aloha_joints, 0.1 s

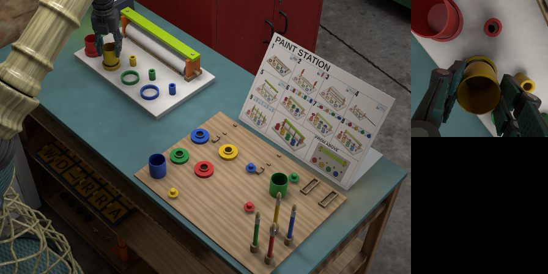R joints 126 -7 41 98 -45 -43 24, 658 174 99, 0 0 -100, 69 -72 0, 47. Torso joints 618. Base. Camera -153 -1259 1407, 44 51 -73, 76 -65 0
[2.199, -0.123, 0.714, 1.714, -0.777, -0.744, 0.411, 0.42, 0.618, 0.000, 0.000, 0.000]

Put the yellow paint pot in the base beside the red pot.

[2.190, -0.131, 0.705, 1.713, -0.782, -0.730, 0.414, 0.34, 0.618, 0.000, 0.000, 0.000]
